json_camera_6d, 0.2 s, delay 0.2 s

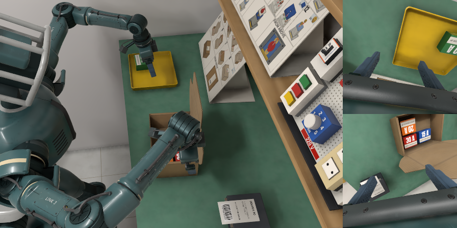R 53 105 1100, 11 36 93, -8 -93 36, 110. L -81 -195 1584, 22 66 72, -15 -70 70, 86. Base. Camera 1946, 0 -69 -72
{"right": {"position": [0.053, 0.105, 1.100], "rotation": [-0.991, 0.111, 0.078, -0.075, -0.928, 0.365], "gripper": 0.110}, "left": {"position": [-0.081, -0.195, 1.584], "rotation": [-0.965, 0.259, 0.052, -0.151, -0.703, 0.695], "gripper": 0.086}, "base": [0.000, 0.000, 0.000]}

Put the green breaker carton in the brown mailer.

{"right": {"position": [0.054, 0.105, 1.100], "rotation": [-0.991, 0.111, 0.078, -0.075, -0.928, 0.366], "gripper": 0.110}, "left": {"position": [-0.119, -0.253, 1.657], "rotation": [-0.961, 0.274, 0.041, -0.171, -0.703, 0.690], "gripper": 0.086}, "base": [0.000, 0.000, 0.000]}
